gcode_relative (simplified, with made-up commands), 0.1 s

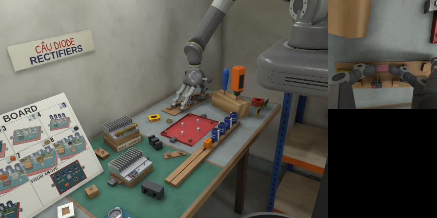R 576 -235 10, 0 1 -100, 23 97 1, 31, tips 0 -29 158, 30 124 157, 0 26 160, -30 125 157. Base. Camera -41 796 570, 56 -70 -44, -80 -60 -7

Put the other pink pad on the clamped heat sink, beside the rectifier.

G91 G1 X0.0 Y0.0 Z0.0 A0.0 B0.0 C0.0 S29.5
M100 (thumb) 0.0 3.3 -0.5
M100 (middle) 0.0 -2.6 -0.1
